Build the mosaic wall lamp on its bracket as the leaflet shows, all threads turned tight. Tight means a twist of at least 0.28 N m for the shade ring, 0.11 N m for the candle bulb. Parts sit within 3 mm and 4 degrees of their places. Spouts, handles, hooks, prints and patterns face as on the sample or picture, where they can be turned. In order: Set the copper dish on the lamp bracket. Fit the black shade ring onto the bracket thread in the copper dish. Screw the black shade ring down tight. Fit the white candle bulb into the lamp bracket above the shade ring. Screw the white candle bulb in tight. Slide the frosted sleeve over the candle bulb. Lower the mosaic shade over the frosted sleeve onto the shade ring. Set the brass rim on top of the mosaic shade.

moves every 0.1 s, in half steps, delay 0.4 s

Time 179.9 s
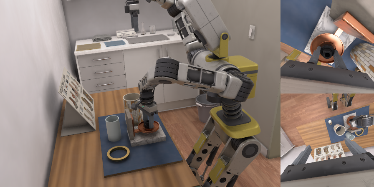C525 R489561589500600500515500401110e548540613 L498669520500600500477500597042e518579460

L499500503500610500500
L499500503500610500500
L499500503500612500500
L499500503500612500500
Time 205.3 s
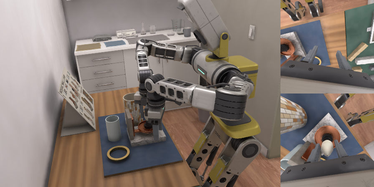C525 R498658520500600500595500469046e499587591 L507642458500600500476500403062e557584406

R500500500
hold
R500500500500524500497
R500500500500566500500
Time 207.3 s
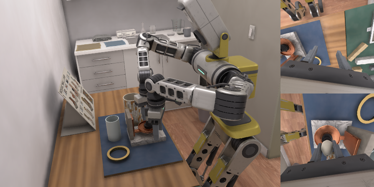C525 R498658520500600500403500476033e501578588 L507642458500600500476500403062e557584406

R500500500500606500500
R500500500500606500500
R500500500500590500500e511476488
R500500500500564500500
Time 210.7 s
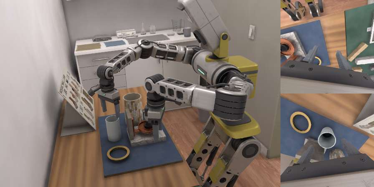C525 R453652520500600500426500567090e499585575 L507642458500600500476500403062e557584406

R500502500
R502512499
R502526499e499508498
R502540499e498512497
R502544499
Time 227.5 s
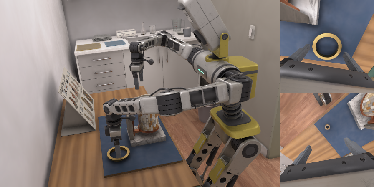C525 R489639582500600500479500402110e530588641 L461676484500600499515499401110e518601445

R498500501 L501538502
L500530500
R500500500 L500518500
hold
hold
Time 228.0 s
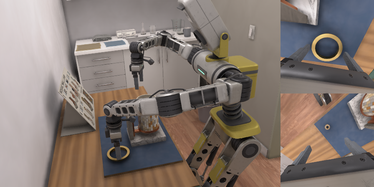C525 R488639582500600500478500402110e530588641 L461681484500600499515499401110e517604445

hold
L500498500500500500492
hold
L500500500
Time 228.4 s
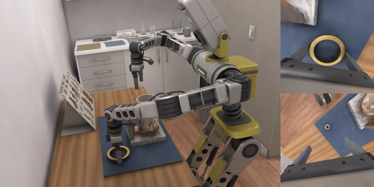C525 R488639582500600500478500402110e530588641 L461683484500600499515499401110e517605446

hold
L500490500
L500472500500500500496
L498442501
L500412500
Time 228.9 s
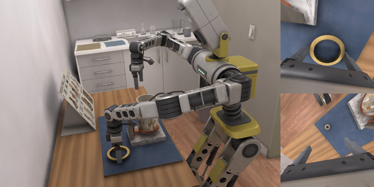C525 R488639582500600500478500402110e530588641 L461683484500600499515499401105e517605446

L500392500
L500386500
L500386500
L500386500
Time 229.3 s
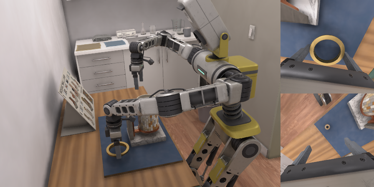C525 R488639582500600500478500402110e530588641 L461669484500600499515500401105e518599444

L507388507e513442506
L520394521e515440509
L538410538500500500500
L559434557
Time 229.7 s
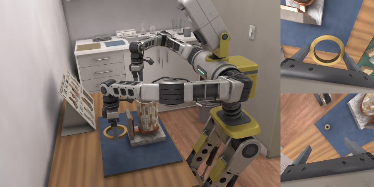C525 R488639582500600500478500402110e530588641 L461647484500600499515499401105e520587443

L571458569
L578476576
L580488580
L580492580
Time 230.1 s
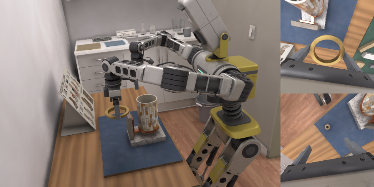C525 R488639582500600500478500402110e530588641 L469628492500600499515500401105e523576445

L576496578e501478528
L572504571e500480531
L554514553e497490525
L530522529e495502515
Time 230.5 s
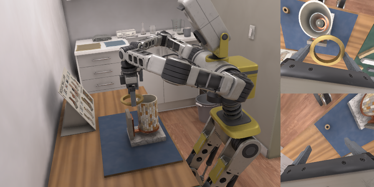C525 R488639582500600500478500402110e530588641 L488624510500600499515499401105e524571448

L510520513e496506505
Le497506499
L500502500
hold
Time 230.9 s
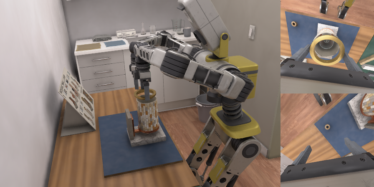C525 R489639582500600500478500402110e530588641 L498627520500600499515499401105e524569453

hold
L499502498
L499506498
L499508498
L499510498
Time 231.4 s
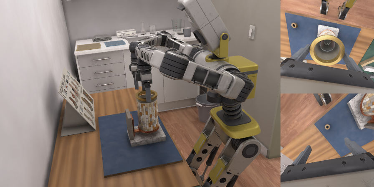C525 R488639582500600500478500402110e530588641 L498629520500600500515500401105e524569453

L501510497
L502510499
L500510500
L500510500
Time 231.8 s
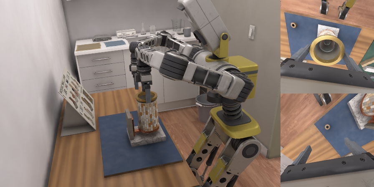C525 R488639582500600500478500402110e530588641 L498630520500600500515500401105e523570453

L500508500
L500500500
hold
hold
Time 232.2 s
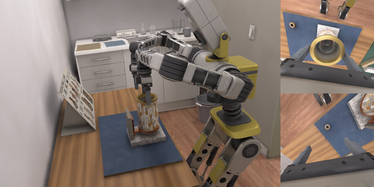C525 R489639582500600500478500402110e530588641 L498632520500600499515500401105e523571453

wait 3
L501500502
L500498504
hold
hold
L500500500
hold
L500500500500500500510
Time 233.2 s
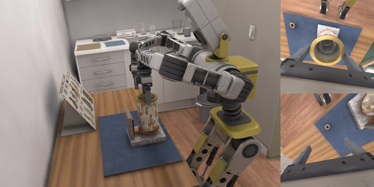C525 R488639582500600500478500402110e530588641 L498632520500600500515500401105e523571453

hold
L500496500
L501482497
L504466488
L511460453
L522466418
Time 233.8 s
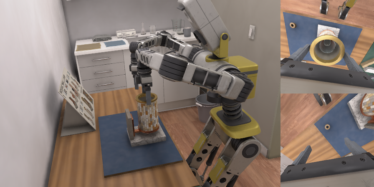C525 R488639582500600500478500402110e530588641 L498632520500600500515500401110e523571453

L527478396
L529490391e555504403
L529496391e561508406
L530496392e566516412
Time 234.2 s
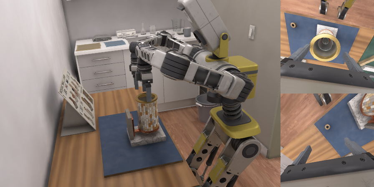C525 R488639582500600499478499402110e530588641 L500625514500600500515500401110e527569444

L527496396e566522421
L523496408e562524433
L517496433e545518455
L511498460e529510475
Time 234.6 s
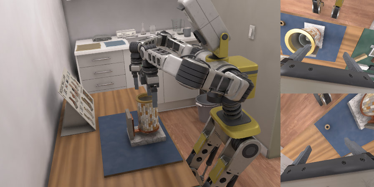C525 R488639582500600499478499402110e530588641 L506623487500600500515500401110e540571423

L505500481
hold
hold
hold
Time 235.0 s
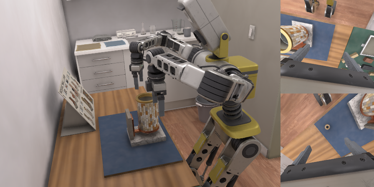C525 R488639582500600500478500402110e530588641 L510622473500600500515500401110e551575413

hold
hold
hold
hold
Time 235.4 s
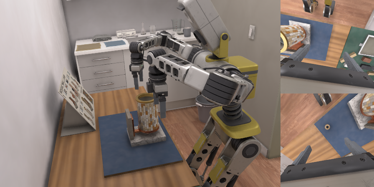C525 R488639582500600500478500402110e530588641 L511622471500600500515500401110e551575412

hold
hold
hold
hold
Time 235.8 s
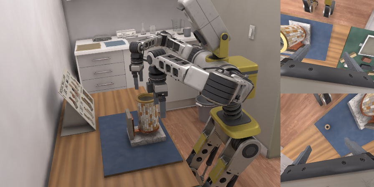C525 R488639582500600500478500402110e530588641 L510622471500600500515500401110e551575412

hold
hold
hold
hold
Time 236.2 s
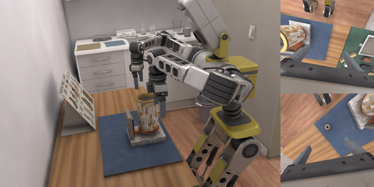C525 R488639582500600500478500402110e530588641 L510622471500600500515500401110e551575412

done
